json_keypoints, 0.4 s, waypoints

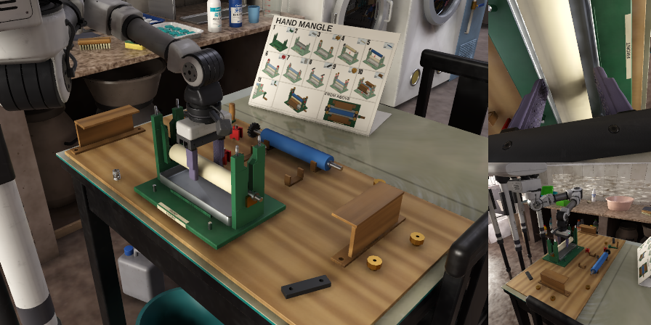R 535 -57 96, -1 0 -100, -100 -1 1, 56. Base. Camera -7 -757 609, 59 64 -49, 73 -68 0
{"arm": {"points": [536.0, -57.6, 216.3, 573.0, -57.0, 96.0, 496.5, -57.4, 96.8]}, "base": [0.0, 0.0, 0.000]}

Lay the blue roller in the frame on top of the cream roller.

{"arm": {"points": [542.8, -64.7, 256.3, 580.3, -64.1, 136.1, 503.8, -63.9, 136.6]}, "base": [-0.1, -0.3, 0.000]}
